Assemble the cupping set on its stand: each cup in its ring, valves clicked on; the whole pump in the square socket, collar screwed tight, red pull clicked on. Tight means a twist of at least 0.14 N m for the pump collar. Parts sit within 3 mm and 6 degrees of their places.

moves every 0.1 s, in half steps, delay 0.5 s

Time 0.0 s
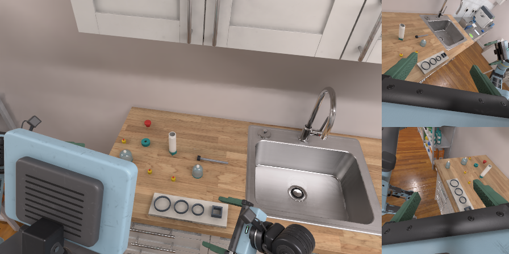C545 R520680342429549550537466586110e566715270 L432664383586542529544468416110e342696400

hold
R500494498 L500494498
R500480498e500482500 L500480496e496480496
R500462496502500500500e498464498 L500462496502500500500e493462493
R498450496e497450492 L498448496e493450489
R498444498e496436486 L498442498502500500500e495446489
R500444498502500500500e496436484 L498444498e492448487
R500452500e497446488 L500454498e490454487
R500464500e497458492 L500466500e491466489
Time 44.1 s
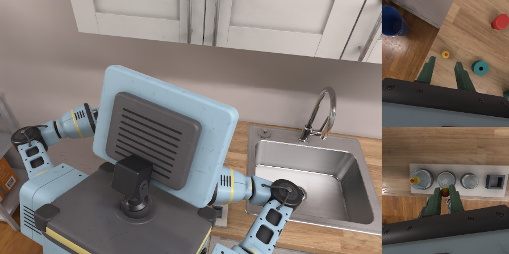C545 R498735392497595531600500508018e576696369 L429746479497595531600500509040e363698425

R500522500
R500520500
R500518500
hold
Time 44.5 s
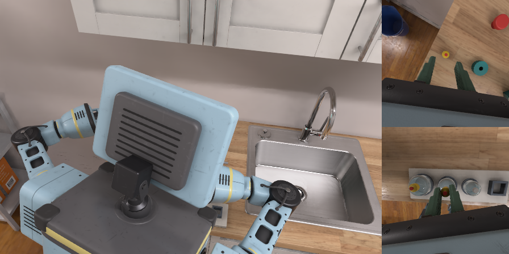C545 R498740396497595531600500508018e575698369 L429746479497595531600500509040e363698425

hold
R500506500
R500502500
hold
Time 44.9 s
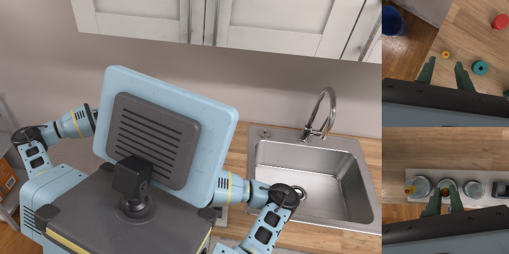C545 R498743396497595532600500508018e575701368 L429746479497595532600500509040e363698425

hold
R500502500500500500515
R500502500500500500513
hold
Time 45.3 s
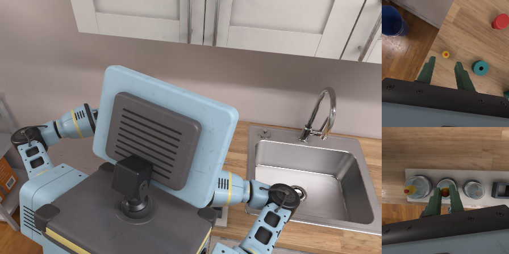C545 R498743396497595532600500508017e575701368 L429746479497595531600500509040e363698425

hold
R502488502 L500508504
R506468503498502500500 L501526508
R515462512494510501500 L501542512
R527470523488520501500 L500548516
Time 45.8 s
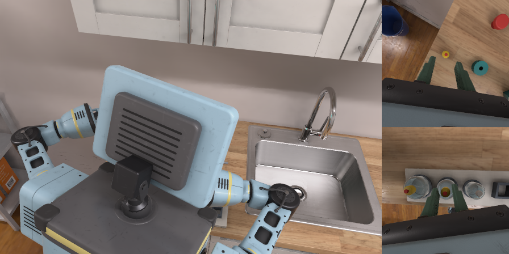C545 R498743396497595532600500508030e575701368 L429746479497595531600500509040e363698425

R538484532484528500500 L500546516
R544494537484532500500 L499536512502502500500
R544500537484534502500 L499524508502502502468
R540504534484534504500e509478495
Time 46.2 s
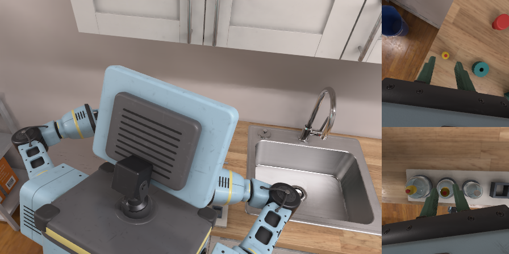C545 R499740397498595531600500508030e576699368 L429749480497595531600500509040e363699425

R538506532484534504500e510468497 L500502500500500500500
R536504532485534506500
R534506530483532508500
R534508530485532508500
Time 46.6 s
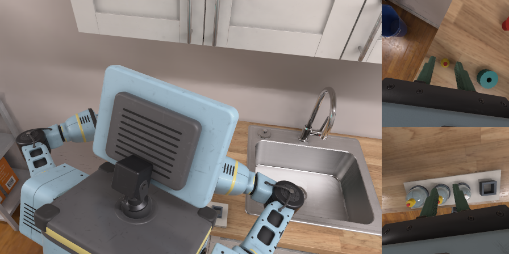C545 R508736404503598520599500485030e577696367 L429759483497595532600500509038e365702426

R531510529485532508500
R529510527485532508500
R529508529487534510500 L502490498
R529508529487534512500 L507470493500502500500
